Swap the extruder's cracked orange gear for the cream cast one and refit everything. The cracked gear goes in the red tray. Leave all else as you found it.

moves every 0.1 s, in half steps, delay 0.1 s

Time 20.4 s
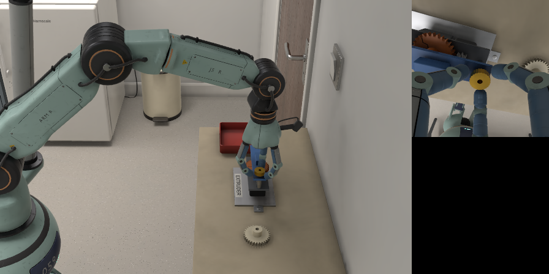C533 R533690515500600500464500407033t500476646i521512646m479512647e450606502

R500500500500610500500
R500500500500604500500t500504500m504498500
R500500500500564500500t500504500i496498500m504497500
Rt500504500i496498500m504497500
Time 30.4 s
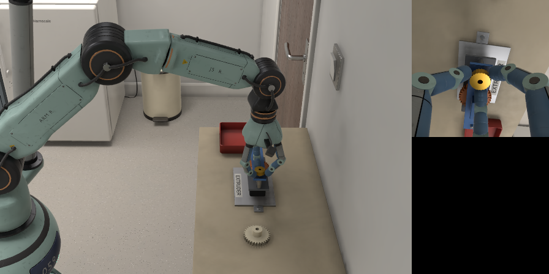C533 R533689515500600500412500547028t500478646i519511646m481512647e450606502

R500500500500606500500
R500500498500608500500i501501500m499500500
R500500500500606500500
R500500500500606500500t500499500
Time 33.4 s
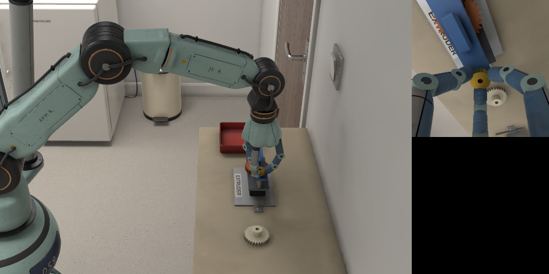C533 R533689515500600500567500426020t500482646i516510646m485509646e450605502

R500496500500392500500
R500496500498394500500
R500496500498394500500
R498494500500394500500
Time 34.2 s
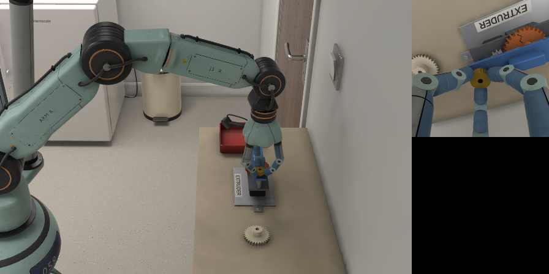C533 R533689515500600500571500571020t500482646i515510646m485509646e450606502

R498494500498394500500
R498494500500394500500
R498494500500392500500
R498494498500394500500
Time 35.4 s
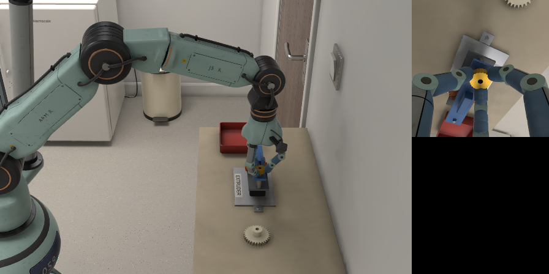C533 R533688515500600500400500507020t500482646i516509646m486509646e450606502

Rt500507497i491493495m511493494
R500500500500504500500
R500492500500514500500t500508497i490494495
R498484498500528496500
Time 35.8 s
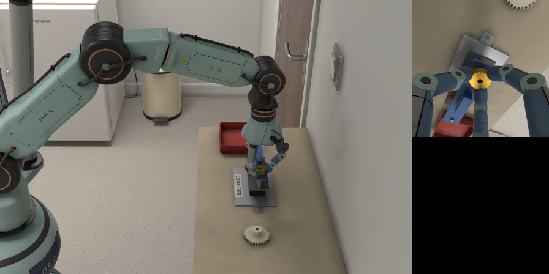C533 R533688515500600500400500506020t500481646i516508646m486509646e450606502

R493482493504550482500
R481484488510570469500
R466492478517578462500t500510496m511493494
R452504466519576464500t500511495i488494494m513492493
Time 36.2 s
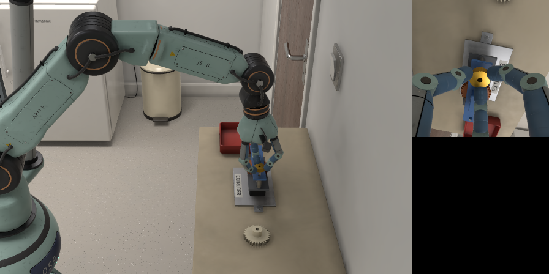C533 R531685514513599502410511542020t500481646i516508646m486509646e442598500

R437522452519578480500t500512495i486493493m514491492
R428540447520576498500t500512494i485492492m515490491
R436566450518578518500i488493493m513490492
R451586460514578532500
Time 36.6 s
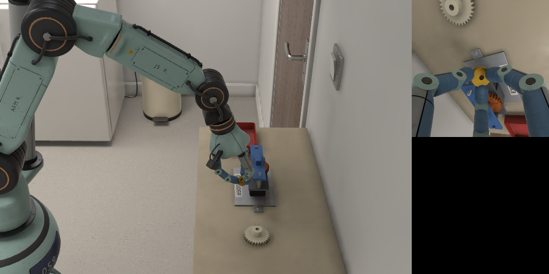C533 R519690504530595502450514586017t500483646i514508645m488509646e426587495

R473592475511578540500
R486584484507576539500
R493558493503558527500m512489492
R496528498501538508500t500508496i490495495m509491494
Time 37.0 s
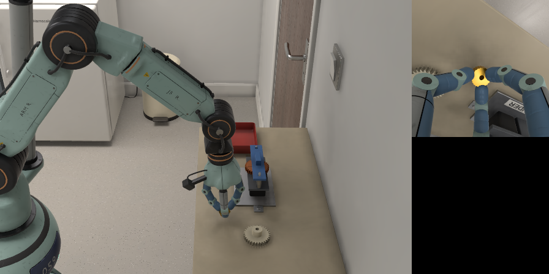C533 R510709498504600500506500600017t500483645i514508645m488509645e438595494

R498514500500520502500t500503499i496499499m503497499
Rt500499500i501501500m499500500
Rt500496501i503502501m497500501
R498512500t500495500i504503500m495501500
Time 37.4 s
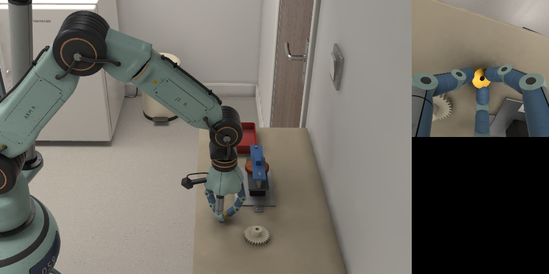C533 R510711498500600500523500597018t500482645i515507645m488511645e441597494

Rt500496500
Rt500499500
Ri502501501
Ri501501501
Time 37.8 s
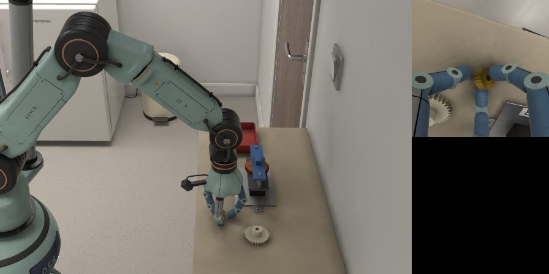C533 R510712498499600500523500597027t500478645i519510645m483512645e441597494

hold
hold
hold
Ri499500500
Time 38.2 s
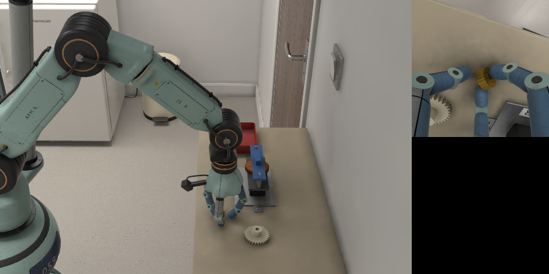C533 R510712498500600500523500597028t500478646i520511646m483512645e441597494

R500490500t500496501i503503501m495502501
R500474500t500495501i504504501m494502501
R503454504501506490500i504503501
R505438511503518472500i502501500
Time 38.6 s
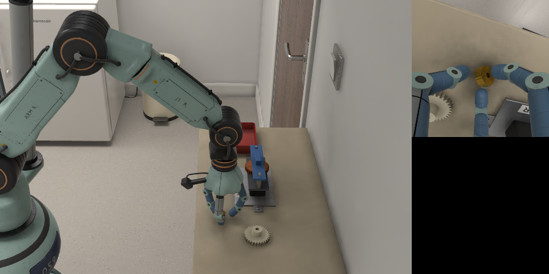C533 R510710498500600500523500597033t500476646i522513646m480513646e440596494

R511430524507536459500t500499500
R521426539516556454500t500499500
R536434555525566461500
R550444571531568474500
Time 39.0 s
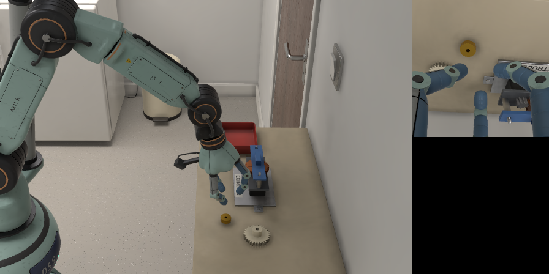C533 R513695503527596502546485587038t500473646i524514646m477514646e425587494

R559456582533568490500
R562470584533568508500
R557482576527568525500
R551494565517570542500
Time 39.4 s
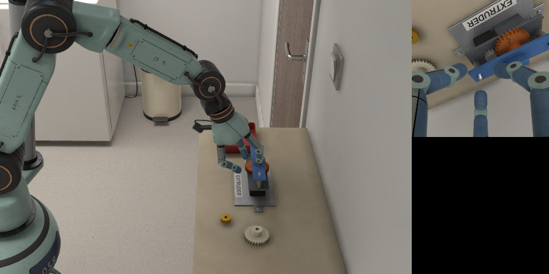C533 R525685519537593506580465548038t500473646i524514646m477514646e427588499

R537504547508562549500
R524514531500544546500
R514520514496526532500t500502499i498499499m502498499
R505524505498510514500t500506499i493496498m506496498
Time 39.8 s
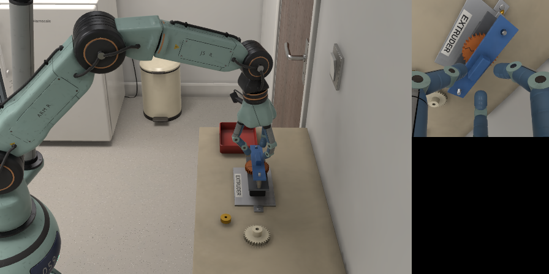C533 R533685530506600501600494505038t500473646i524514646m477514646e448604507

R498522500t500504500i496498500m503498500
R498518498t500503501m502499501
R500514500t500503501i498499502m501499502
Rt500504501i497498501m503498501
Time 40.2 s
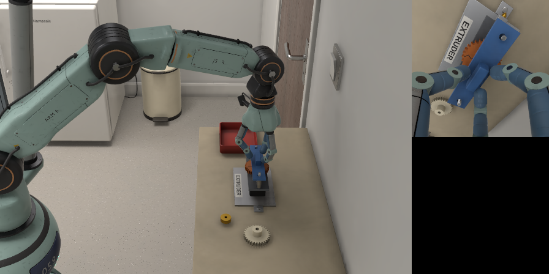C533 R534690531500600500600500500029t500477646i519511646m481511646e452609509

Rt500505500i496498500m504498500
Rt500506500i495497500m505497500
R500500498t500506500i495497500m505497500
Rt500502499i498498499m502499499
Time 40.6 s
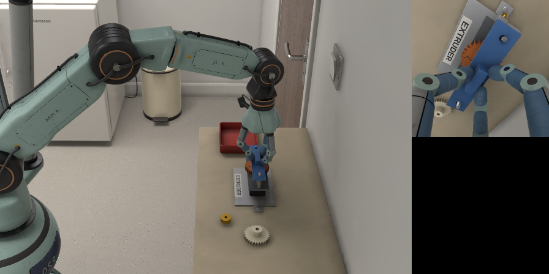C533 R534690531500600500600500500022t500482647i517510647m483510647e452609509

Rt500505497i493495496m506496496
Rt500509495i489492493m511493493
Rt500512494i487491492m512491493
Ri489492493m510492494
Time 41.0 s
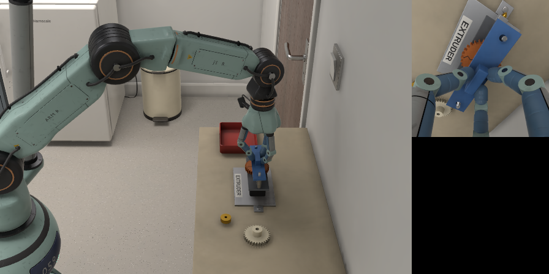C533 R534691531500600500600500500016t500483647i513509646m487509645e452609509

hold
Rm508493495
hold
hold
R500482500
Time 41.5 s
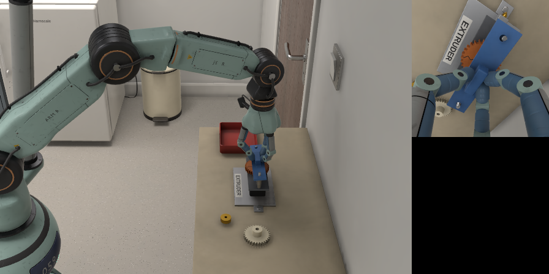C533 R534691531500600500600500500011t500483647i508508644m492509644e452609509

R500466500500500498500
R492462499504500484500
R480470500508500471500
R464482500507500473500
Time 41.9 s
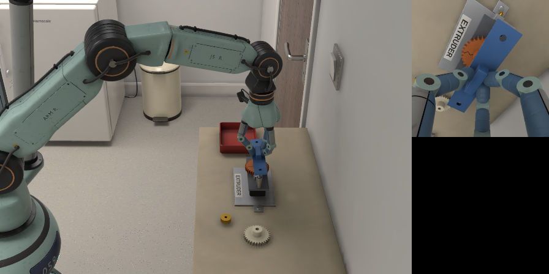C533 R533685531505600501600495500011t500483646i508509644m493509644e448605508

R452502500504500480500
R437534502503500492500
R423560501501500504500
R434576500498500520500
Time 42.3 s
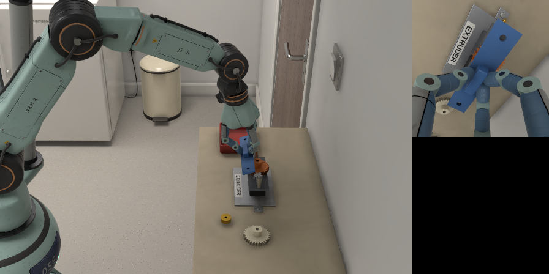C533 R523686531520598505598480500011t500483646i508509644m493509644e434592504

R450586500496500532500
R468586502493500537500
R482574502494500535500
R492550501495500524500
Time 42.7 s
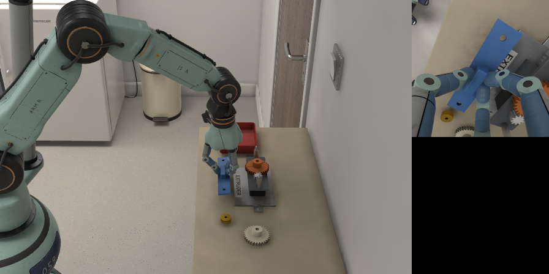C533 R511704531501600503600499500011t500483646i508509644m493509644e440597506

R498524500t500509496i495494497m504494497
R498510498t500503499i498498499m501498499
Rt500499500i501501500m499501500
Rt500497500i503502500m497502500
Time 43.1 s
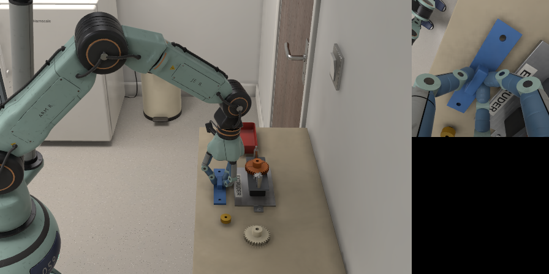C533 R509711531490600500600510500011t500483647i508509644m492509644e446603508

Rt500495500i505502500m495502500
Rt500493500i511503502m489503502
hold
Rt500497500i508502503m492502503
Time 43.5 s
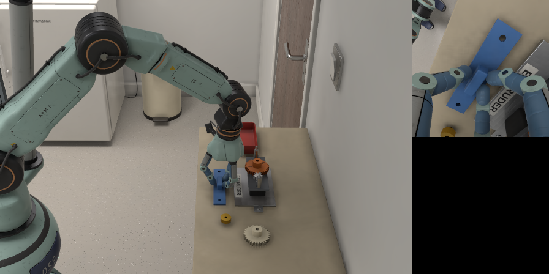C533 R509711531490600500600510500021t500478647i513511644m488511644e446603508

Ri506501502m493501502
Ri506501502m493501502
Ri506501502m493501502
Ri506502502m493502502
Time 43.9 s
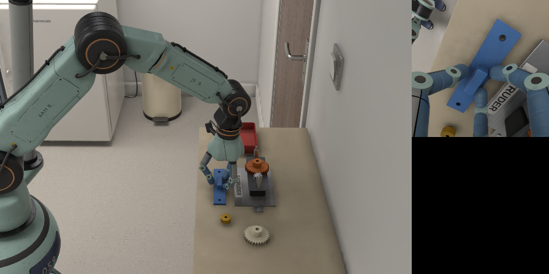C533 R509711531490600501600510500030t500475647i519512646m481511645e446603508

Rm494502502
R500500502t500497500i508504502m492504502
R500486502i508504502m492505502
R502466500502500498500i507504501
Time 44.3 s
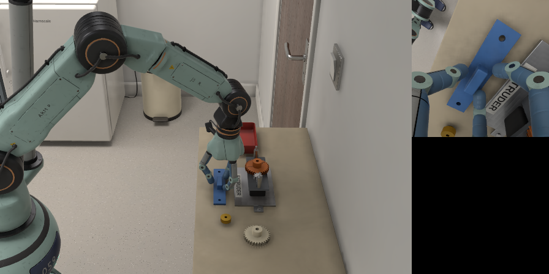C533 R509710531490600500600510500039t500474647i525513647m475513647e446602508

R510438499504500484500i500501500m500501500
R522420501506500468500i497499499m504499499
R544426505506500465500i496498499
R566440506504500468500
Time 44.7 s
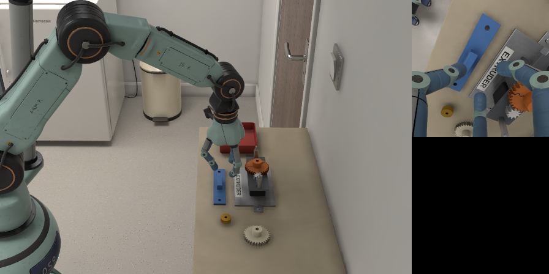C533 R513697531506600504600494500044t500472647i527515647m473515647e438596505

R578460507
R576474507498500502500
R560484505494500519500
R538492505490500529500
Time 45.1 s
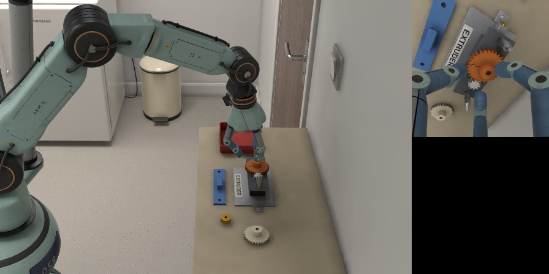C533 R529688533512599504599488500041t500472647i525514647m475515647e441598506

R518498502493500521500
hold
hold
hold
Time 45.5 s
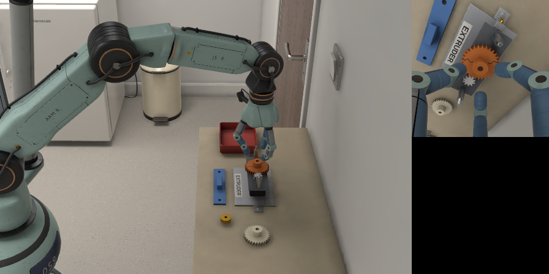C533 R533688533500600500600500500041t500472647i525514647m475515647e451609510

R500510502t500501500i499500500m501499500
R500522500i498499499
R500530500t500505499i494497498m506497498
R500532500t500501500i499500500m501500500
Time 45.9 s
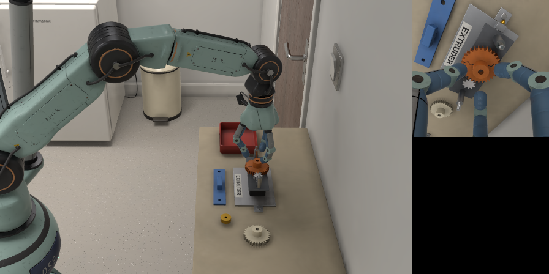C533 R533691533500600500600500500039t500473647i524514647m476514647e452609510

R500528500t500504499i495497499m505497499
R500520500t500501500i501500500m499500500
R500510500t500504499i496497499m504497499
R500504500t500500501i501500501m500500501
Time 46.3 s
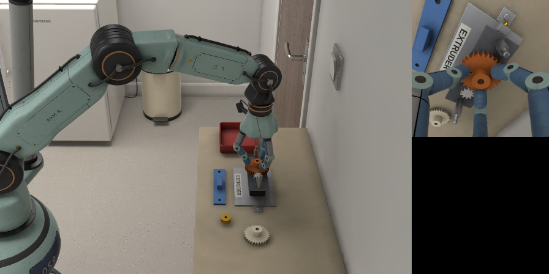C533 R533696533500600500600500500032t500476646i521512646m479512646e453610510

Rm500500501
Rt500504501i497499501m503498501
R500500500m504498500
Rt500506500i495498500m505497500
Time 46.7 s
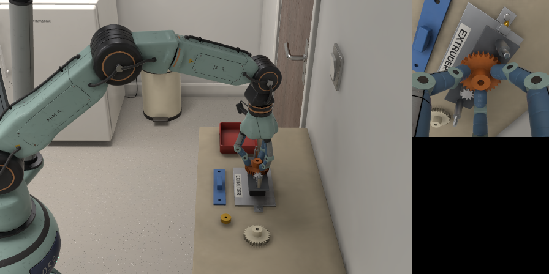C533 R533696533500600500600500500028t500479647i519511647m481511647e453610510

Rt500506500i495497500m505497500
Rt500506500i495497500m505497500
Rt500504498i496498498m504498498
Rt500508495i490494494m510494494
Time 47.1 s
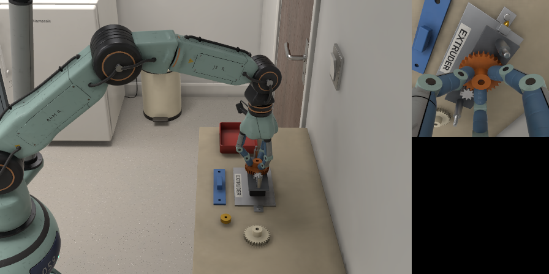C533 R533696533500600500600500500021t500483648i516510648m484509648e453610510

Rt500512493i484491490m516491490
Rt500513493i483490490m517490490
Ri484491491
Rm517492491
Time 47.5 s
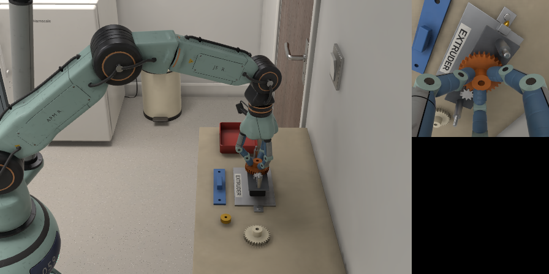C533 R533696533500600500600500500018t500484646i515509646m484508646e453610510

hold
hold
R500488500
R500476500
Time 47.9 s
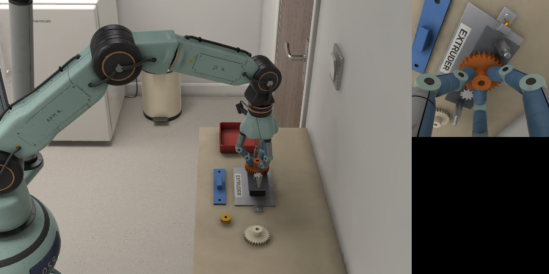C533 R533696533500600500600500500018t500484646i515509646m485508646e453610510

R500466500
R500458502500500496500
R497454508504500482500
R492456517510500469500
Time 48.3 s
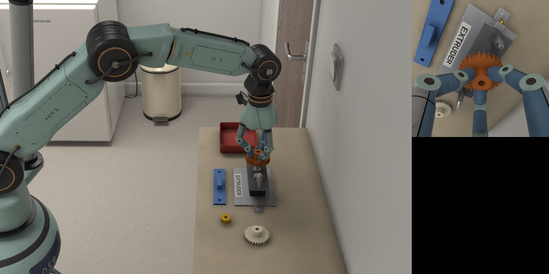C533 R533688534503600500600497500018t500484646i516509646m485508646e451608510

R486468535513500457500
R483480554516500454500
R479494576517500462500
R477506590515498474500
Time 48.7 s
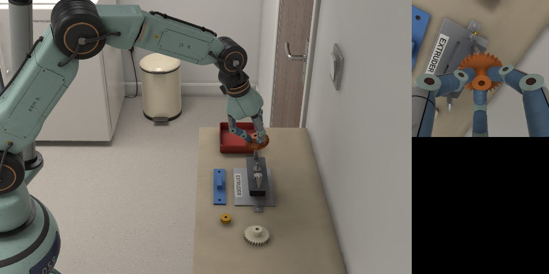C533 R530682543533594510594467498018t500484646i516509646m485508646e436594507

R478518600514498488500
R479526602510498499500
R480532598503498510500
R480536596497498522500t500511495i483492491m518492490
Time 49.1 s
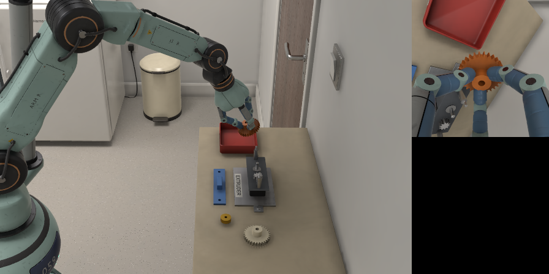C533 R526686565540590518592460496018t500484646i515509646m485508646e433593512

R485538587488500533500
R492538567479500542500
R494534546477500541500
R497526528480500536500
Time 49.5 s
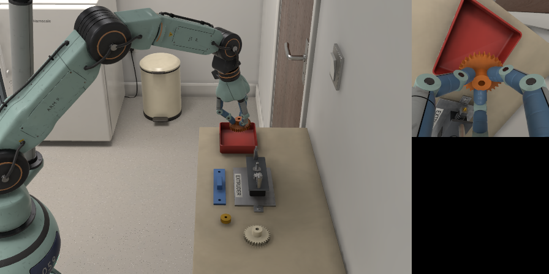C533 R522694581515599507599485499018t500484646i515509646m485509646e444606527

R497512512487500521500
hold
hold
hold
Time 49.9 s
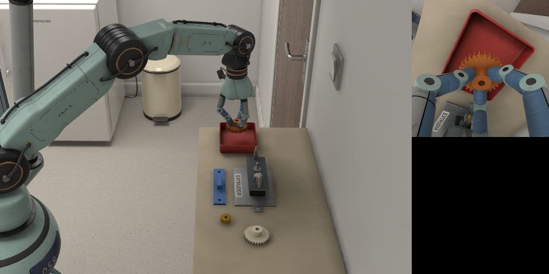C533 R521697584502600499600498500018t500484646i515509646m485509646e451620535

R502510498
R502520498502500500500
R502532498
R502538498
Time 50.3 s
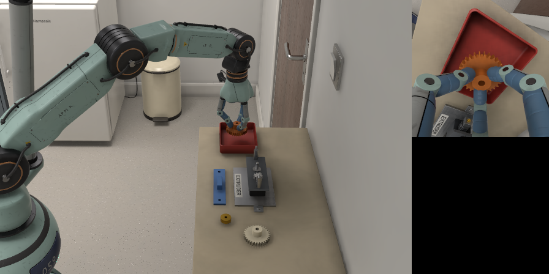C533 R522700584502600500600498500018t500484646i515509646m485509646e451620535

R502540500m518493490
R502532500
R502522500
R500514500t500508496i487494493m514495493
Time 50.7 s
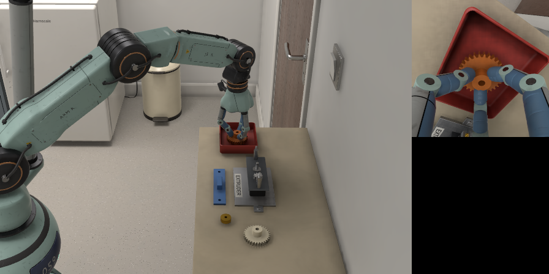C533 R522708583502600500600498500018t500484646i515509646m485509646e452622535

Rt500503499i495498498m505498498
Rt500499500i501500500m499500500
Rt500497500i502501500m497501500
Rt500495500i504502500m496502500
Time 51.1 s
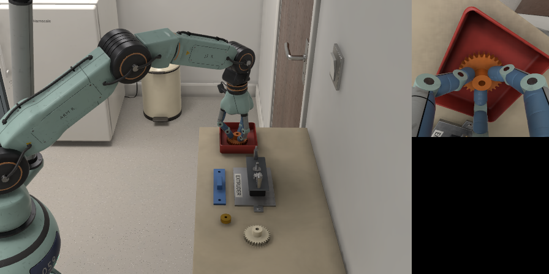C533 R522709583502600500600498500021t500483646i517510647m484510647e453623535

Rt500492500i505503500m495503500
Rt500494500
Rt500496500i502501500
hold
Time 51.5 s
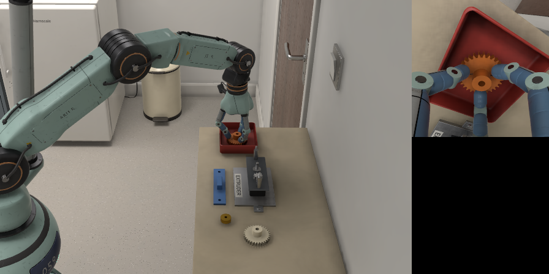C533 R522709584502600500600498500033t500476646i521513647m479512647e453623535

hold
R500484500t500497500i503501500m497501500
R500468498502500498500
R499456488510500485500m498501500
R499450474518500472500i501501500
